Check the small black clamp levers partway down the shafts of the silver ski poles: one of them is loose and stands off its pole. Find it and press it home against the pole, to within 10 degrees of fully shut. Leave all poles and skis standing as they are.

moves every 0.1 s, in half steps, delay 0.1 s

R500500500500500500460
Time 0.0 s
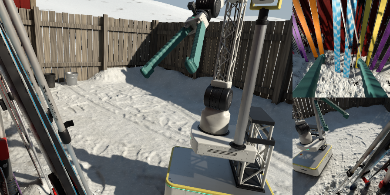C517 R517533441454561435434525571190e633415604

R488504497502502500460
R471510493504502500460
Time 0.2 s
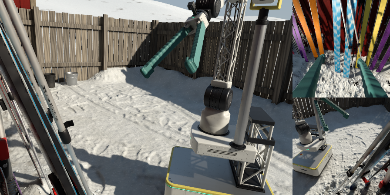C517 R516533441454561436434525571190e633415604

R452518489508504497460
R438522487510506497460
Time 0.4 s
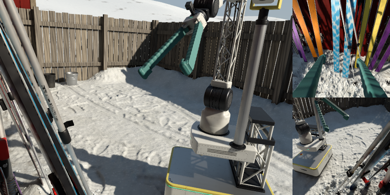C517 R513534440454563437435524572176e631415602

R432524484510506497460
R430526486510506497460
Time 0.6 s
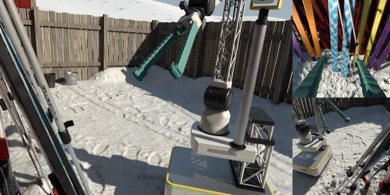C517 R506537438454566441437522574158e627414596

R430524486510506499460
R430524486510508499460
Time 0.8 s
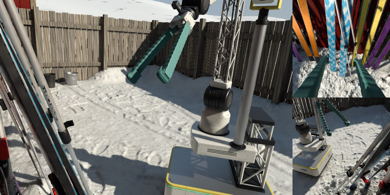C517 R499540436454569444438521576141e622414589

R432526488508508499460
R432526486508506499460
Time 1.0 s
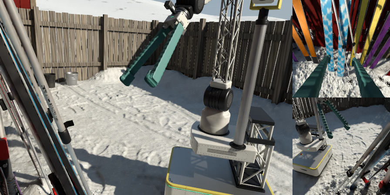C517 R491542434453572448441518578123e616414582

R432526484510506499460
R432526486510508499460
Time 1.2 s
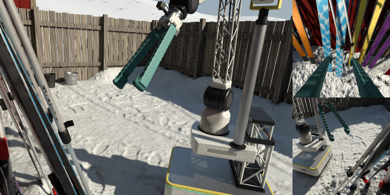C517 R484545432453574451442516580105e611415576

R434526485510508499460
R434526483510506499460
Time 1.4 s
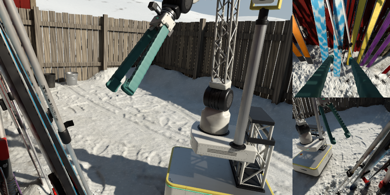C517 R477548431453576455444514582087e605416569

R433528481510506499460
R436528483508508499460
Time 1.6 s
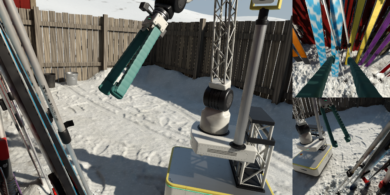C517 R470551429454579459446511583069e599417562

R438530483508508499460
R438530483510506499460
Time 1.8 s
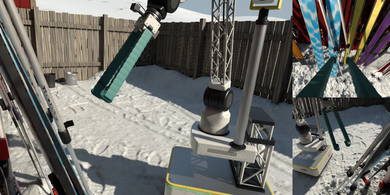C517 R461555426453581464449509586046e590420553

R440530483510506501460
R446530482508506501463
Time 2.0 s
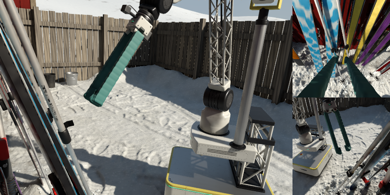C517 R456557425454582468450506586033e586422549

R458526485506504501500
R468520487504504500500
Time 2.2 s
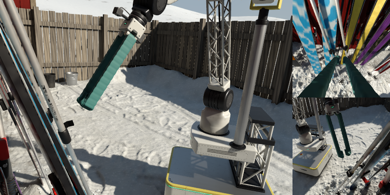C517 R451561423453584471452504588015e581424544

R483510494
hold
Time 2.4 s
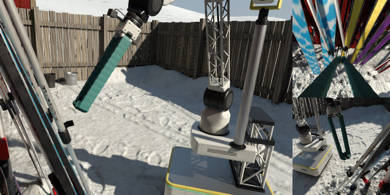C517 R448563421454585473453503588000e577427539

hold
hold
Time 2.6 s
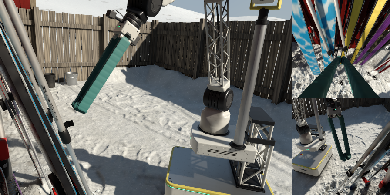C517 R448563422453584473453503588000e577427539

R498502498
R489510491
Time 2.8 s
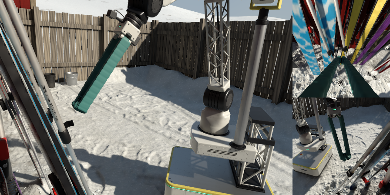C517 R448563421453584473453503588000e577427539

R478520482
R473526475
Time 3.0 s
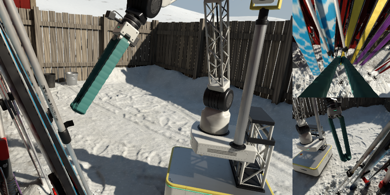C517 R445565420453584473453503588000e575428537

R473526471
R481524472
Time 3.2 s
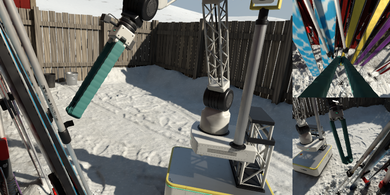C517 R442568416453584473453503588000e571430533

R491518477
R502508482
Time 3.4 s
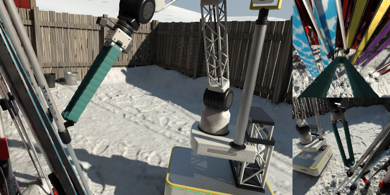C517 R441570414453584473453502588000e570431531

R508502485
R513500490
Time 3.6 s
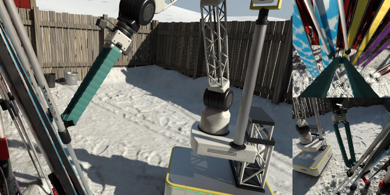C517 R442570412453584473453503588000e570432530

R517500492
R519498492
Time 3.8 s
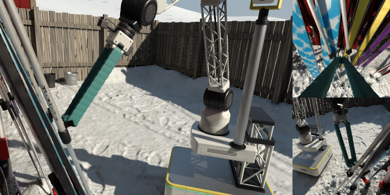C517 R443571411453584473453502588000e570432530

R517500488
R515500486
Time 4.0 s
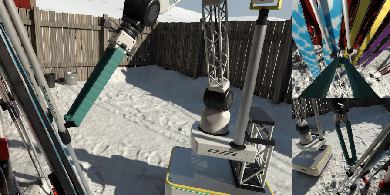C517 R445571410453584473453503588000e571431530

R512502485
R512502483
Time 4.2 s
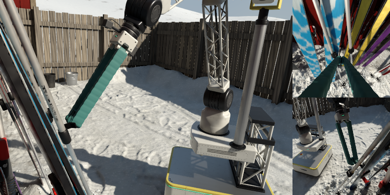C517 R447571409453584473453503588000e572431529

R512504483
R512504483
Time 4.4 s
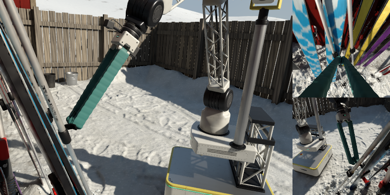C517 R448571407453584473453503588000e572432528

R512504483
R514504482
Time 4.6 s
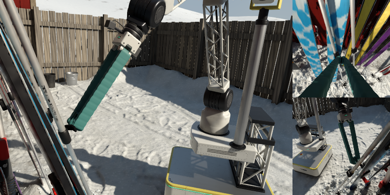C517 R450571405453584473453503588000e572432526

R512504483
R508502485
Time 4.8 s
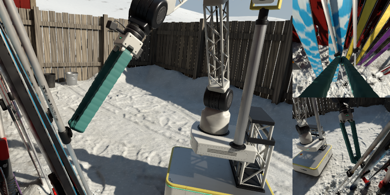C517 R451572403453584473453502588000e573433525

R505504487
R501502492
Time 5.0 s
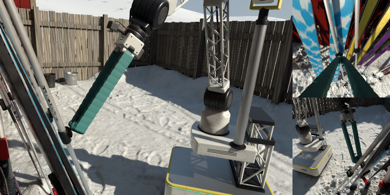C517 R452572402453584473453502588000e573433525

hold
hold
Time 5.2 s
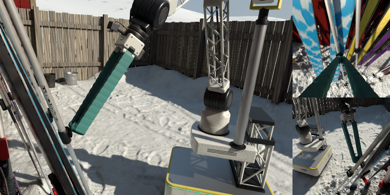C517 R452572401453584473453503588000e573433524

R509494509500500500540
R523484522500500500540
R538468534500500500540
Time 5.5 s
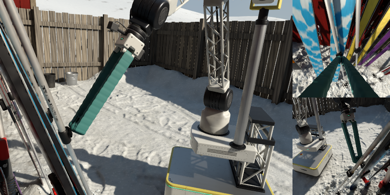C517 R452572402453584473453503588000e573433525

R547456539500500500540
R551440545500500500540
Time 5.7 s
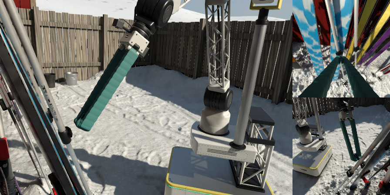C517 R458568406453584472453503588009e579428532

R551428543502500500540
R551420539502500498540
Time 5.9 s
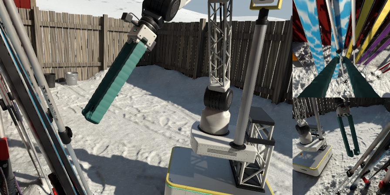C517 R463561411452583472453503588026e585425538

R546420533502500498540
R540420530502500498540
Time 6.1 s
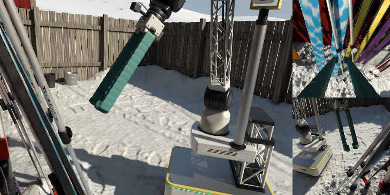C517 R467555414452583472453502588040e588423542

R533428522502500498540
R524444517502500498540
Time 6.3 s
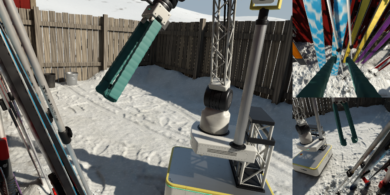C517 R472546417452583472453502588058e592421547

R515460512502500500533
R507478505
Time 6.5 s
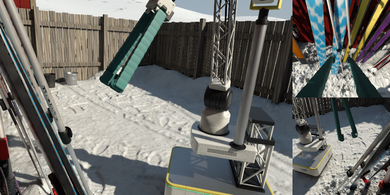C517 R474540419453584472453502588076e595420550

hold
hold
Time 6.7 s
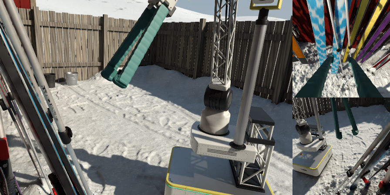C517 R475537420453584473453502588098e596420552

hold
hold
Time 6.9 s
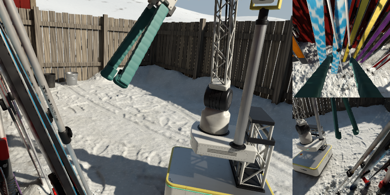C517 R475537419453584473453502588100e596420551

hold
hold
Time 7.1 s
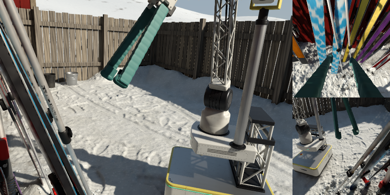C517 R475537419453584473453502588100e596420551

hold
hold
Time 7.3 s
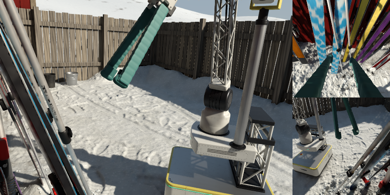C517 R475537419453584473453502588100e596420551

hold
hold
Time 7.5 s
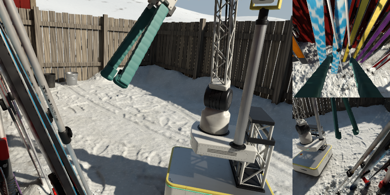C517 R475537419453584473453502588100e596420551

done
